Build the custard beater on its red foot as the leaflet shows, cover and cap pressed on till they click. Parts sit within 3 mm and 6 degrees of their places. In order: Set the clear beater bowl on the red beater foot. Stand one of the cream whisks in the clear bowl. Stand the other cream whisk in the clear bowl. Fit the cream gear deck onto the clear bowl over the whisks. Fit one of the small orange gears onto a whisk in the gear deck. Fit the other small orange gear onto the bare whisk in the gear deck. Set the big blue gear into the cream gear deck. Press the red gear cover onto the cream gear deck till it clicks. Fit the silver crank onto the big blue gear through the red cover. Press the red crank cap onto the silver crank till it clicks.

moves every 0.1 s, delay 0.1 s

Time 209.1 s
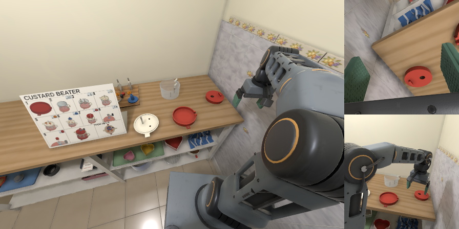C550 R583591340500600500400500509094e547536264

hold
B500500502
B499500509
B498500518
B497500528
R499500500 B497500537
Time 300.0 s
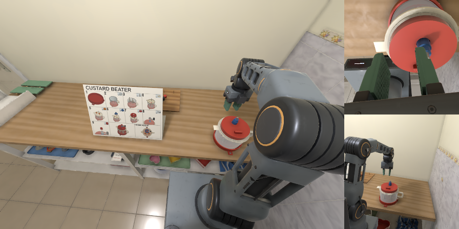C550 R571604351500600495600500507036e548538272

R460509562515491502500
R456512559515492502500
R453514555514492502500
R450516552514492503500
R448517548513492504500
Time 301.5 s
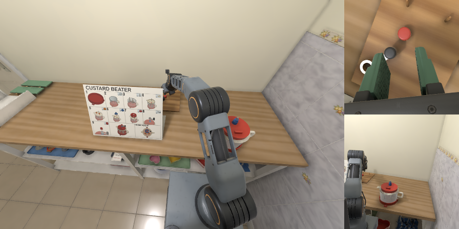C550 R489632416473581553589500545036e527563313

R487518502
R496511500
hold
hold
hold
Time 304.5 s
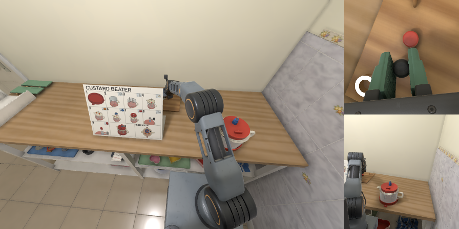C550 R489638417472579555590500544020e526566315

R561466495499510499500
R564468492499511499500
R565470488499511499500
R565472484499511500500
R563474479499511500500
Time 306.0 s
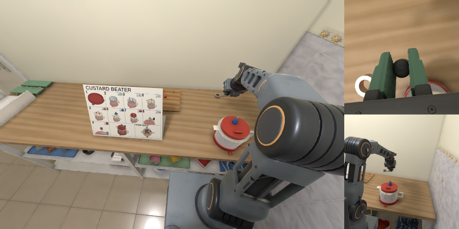C550 R580601375510582557599499484020e548537270

R535501439498515500500
R527506443498513499500
R521511450498511499500
R512514468498508500500
R506515484
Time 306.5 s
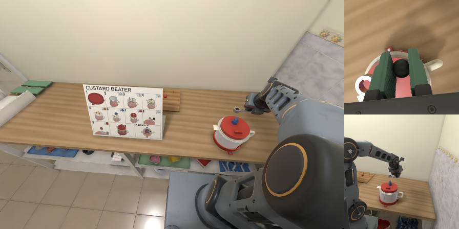C550 R596602345523583551592499461020e541536252

R502509495
hold
R500500500
hold
hold
hold
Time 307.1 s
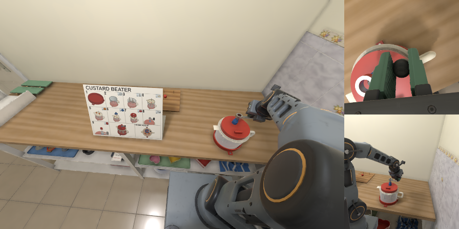C550 R598606341524584549591498458020e540536251

R500501500
R500502500
R499503500500499501500
R499504500
R500505500
R500505500
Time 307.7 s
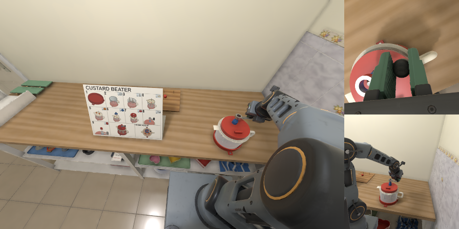C550 R598608341523584550591499459020e540536252

R500504500
R500504500
R500504500
R500503500
R500502499
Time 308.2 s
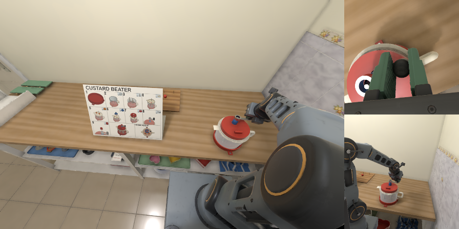C550 R598610341523584549591499459020e541536253

hold
R500500498
R500500498
R499501499502500499500
R499503500504500499500
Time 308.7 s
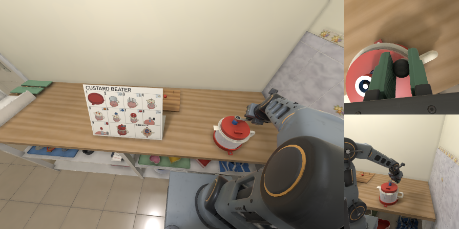C550 R598611340523584550591499459020e541536252

R500504500505500499500
R500504500505500499500
R500503500504500499500
R500503499
R500503500
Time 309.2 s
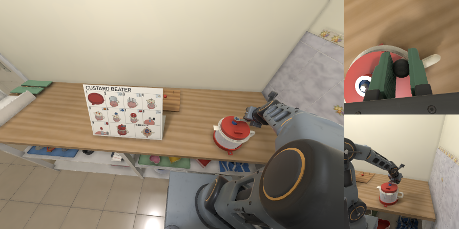C550 R597612340525579556591501459020e540536252

R500503500
R500502500
hold
hold
R500501500500500499511
hold
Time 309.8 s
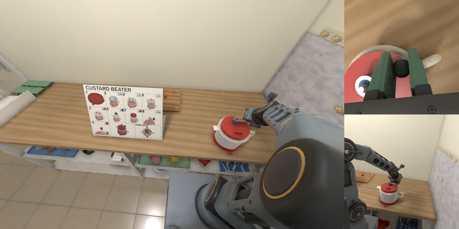C550 R597613340525579556591501459020e540536252

R500501500500500500500
hold
hold
hold
R500495500
R500488500
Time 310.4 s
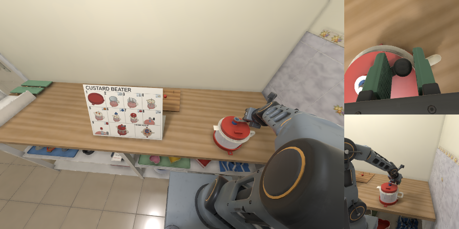C550 R597614340525579556591501459031e540536252

R498480501
R496476504499499500500
R487477511499496500508
R473482522499492501500
R460489531499489501500
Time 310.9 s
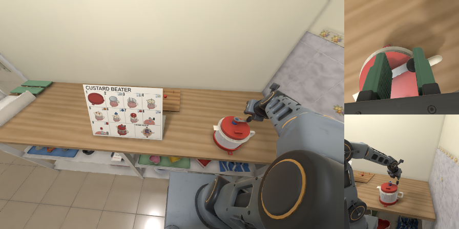C550 R593603343523579557593500462031e538536249

R453495538499487501500
R448500541499486500500
R446504542498485500500
R446507542498485501500
R445509542499485501500
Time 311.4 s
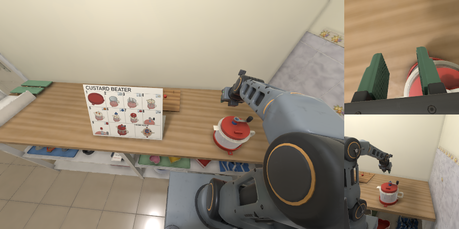C550 R568602364509581558599500485039e543536255

R446511541499485501500
R446512541499485500500
R447514542499485500500
R447515541499485500500
R447517540499485500500
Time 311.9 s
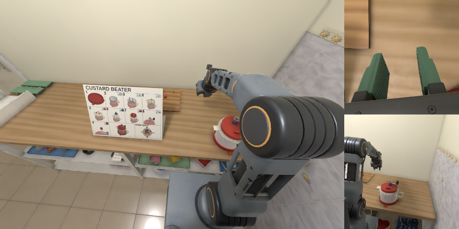C550 R540608385494583555599500512039e544538276

R447519540499486500500
R448520540499486500500
R449521539499486500500
R450523538499486500500
R451526538499486500500
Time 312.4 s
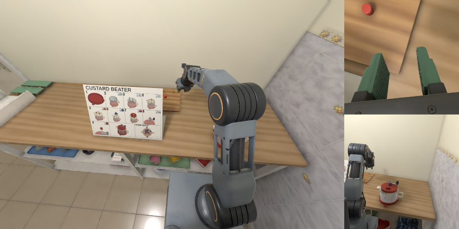C550 R513617406481585550593499536039e537549300

R452529537499487500500
R454532535499487500500
R461534530499489500500
R469537524500491500500
R479535516500494500500
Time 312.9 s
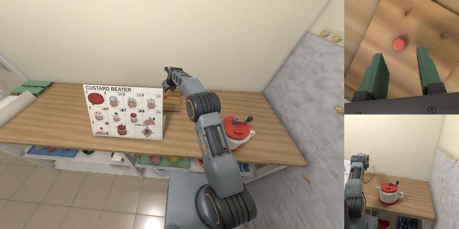C550 R490633424472587542583500556039e526574321

R490528508
R498517503501499501500
R500507501
hold
hold
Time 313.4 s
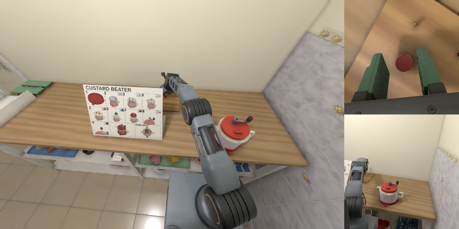C550 R486643427470586541581500559039e524586327

hold
R500502500
R500506500
R500511500
R501513500
R501511500
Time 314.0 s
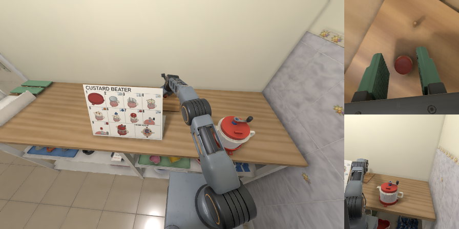C550 R486646427470586541581500559039e523587327

R500507500
R500504500
hold
hold
R500500500500500500461
hold
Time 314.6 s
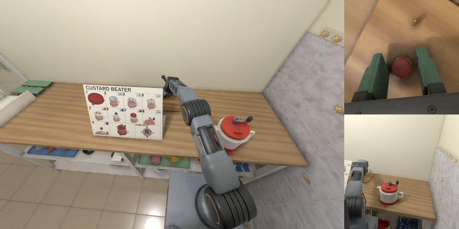C550 R486649427470586541581500559039e523588327

hold
hold
hold
hold
hold
hold
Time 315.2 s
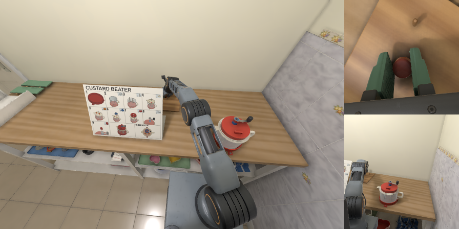C550 R486649427470586541581500559024e523588327

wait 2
R501493500
R502485499
R510478492500503500500
R519476484500505500500
R528474475500507500500
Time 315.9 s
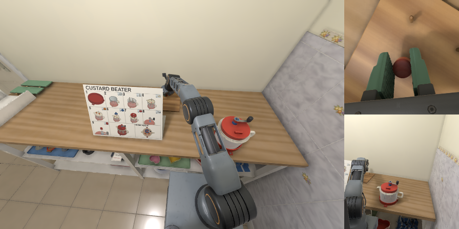C550 R489643425471586542582500557024e524583326

R535474469499509500500
R542473463499511500500
R547473459499513499500
R549474457499513499500
R550475456499513499500
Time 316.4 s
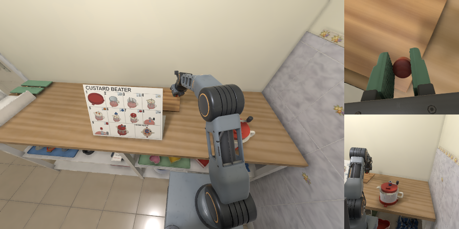C550 R509629407479586547591500540024e533557309

R551476457499514500500
R552477456499514500500
R551478455499513500500
R551479455499514499500
R551479455499514499500
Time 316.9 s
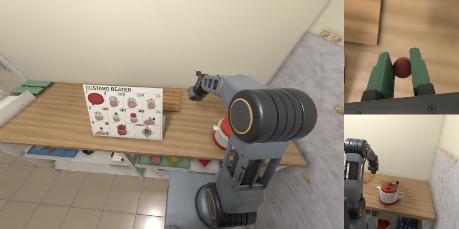C550 R536617383491586550598501518024e542541284

R552480456499514500500
R553481455500514500500
R552483455500514499500
R552485455499514499500
R552487456499514499500
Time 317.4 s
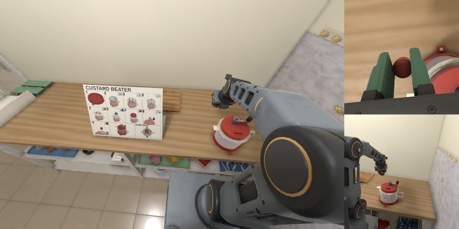C550 R562607359504586551600500492024e544536258

R547491459499512500500
R540497465499511500500
R526504478499507499500
R514508489499504499500
R505506497
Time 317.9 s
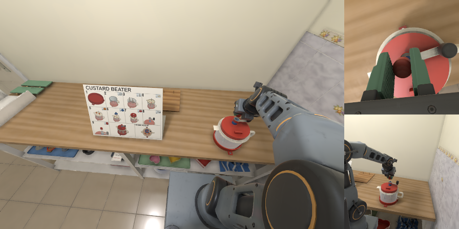C550 R582606342513586549597500475024e538537246

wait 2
R500500500
hold
R501501500
R501502500500500501500
R500504501
R500505500
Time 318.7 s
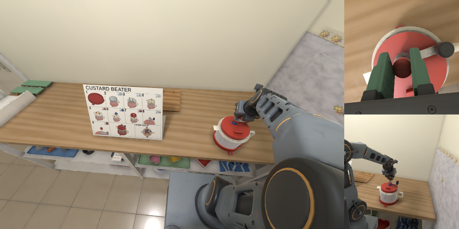C550 R583607341513586549597500474024e539537247

R500506500
R500506500
R500506500
R500505500
R500504500
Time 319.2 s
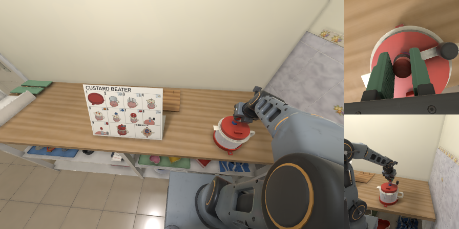C550 R582610341513587549597500474024e539536248

R500504500
hold
R500501500
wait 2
R500503500
R500504500
R500506500
hold
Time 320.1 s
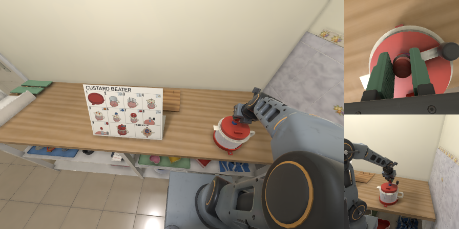C550 R583612342513586549597500474024e539536249

R500506500
hold
R500504500
R500502500
R500500500
R500499500
R500498500
hold
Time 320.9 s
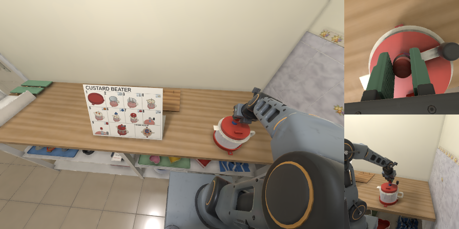C550 R582612342513586549597500474024e539536248

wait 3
R500500500
R500501500500500500510
hold
R500501500
hold
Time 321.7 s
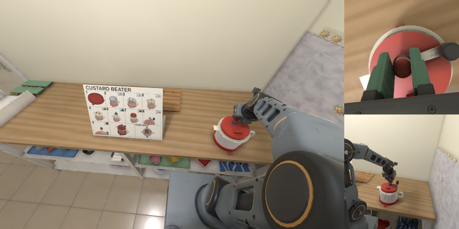C550 R583612342513586549597500474024e539536249

hold
hold
R500499499
R500491499
R500480499500500500526
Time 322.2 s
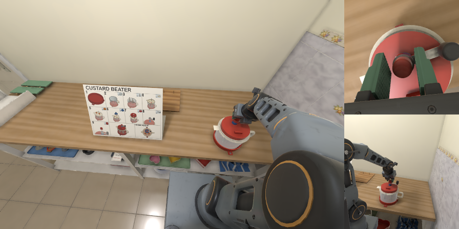C550 R582611341512587548597501474034e539536249

R497466494
R494455487
R490449480
R489452477
R491468481
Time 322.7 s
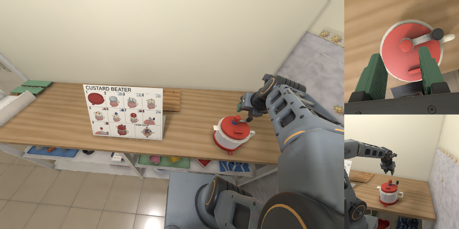C550 R579591335513586549597501474048e534539239

R494484487
R497495494
hold
hold
hold
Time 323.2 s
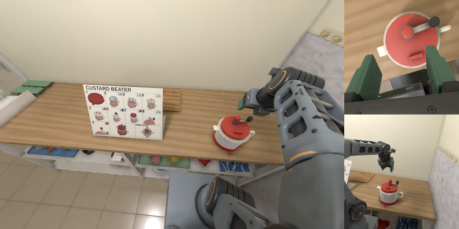C550 R577584330513586549597501474060e530541232

hold
hold
hold
hold
hold
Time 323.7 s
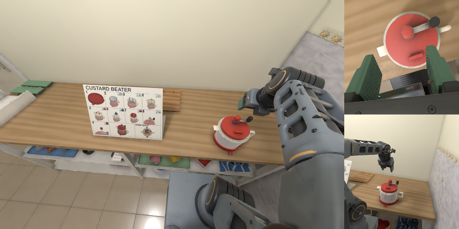C550 R577584330513587548597501474060e530541232

hold
hold
hold
hold
hold
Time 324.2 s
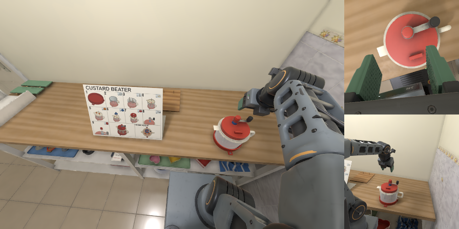C550 R577584330513587548597501474060e530541232

done
